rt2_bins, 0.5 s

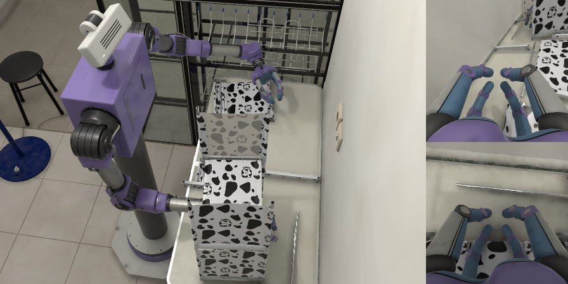R 642 -213 53, 64 10 -76, -43 -78 -46, 39, tips 0 -30 179, 29 0 179, 0 29 179, -29 0 179. L 587 445 156, 52 -80 -29, -68 -59 43, 29, tips 0 24 179, 25 0 179, 0 -24 179, -25 0 179. Camera 632 -1008 1743, -15 58 -80, 98 19 -4

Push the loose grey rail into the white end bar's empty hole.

0 121 127 128 128 128 128 203 128 128 128 128 128 128 128 129 129 127 128 129 128 128 128 128 128 128 217 128 128 128 128 128 128 128 128 128 128 128 128
